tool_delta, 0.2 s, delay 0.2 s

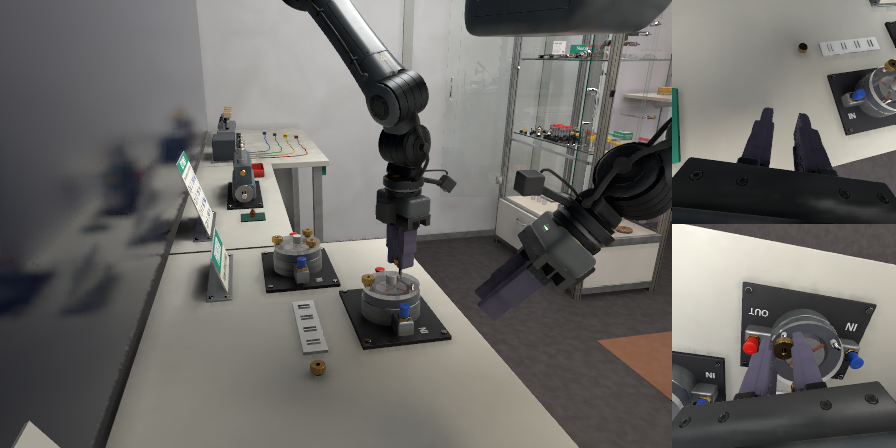R 113 354 832, 0 100 1, 51 1 -86, 21. L 190 293 554, -66 74 11, 17 1 99, 26. Base. Camera 1299, 0 33 95, 100 1 0

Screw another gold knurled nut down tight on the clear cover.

R500500511500500500479 L500500500 B500500500
